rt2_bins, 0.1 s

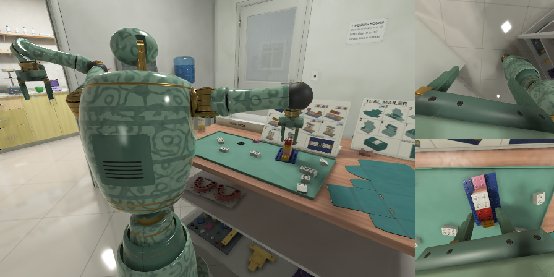R 315 -636 96, 0 -1 -100, -42 -91 1, 48. L 252 580 335, 0 0 -100, 0 -100 0, 110. Base. Camera -642 -295 453, 94 7 -34, 7 -100 -2

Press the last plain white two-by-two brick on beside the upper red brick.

0 119 128 132 128 128 128 144 128 128 128 128 128 128 0 128 128 128
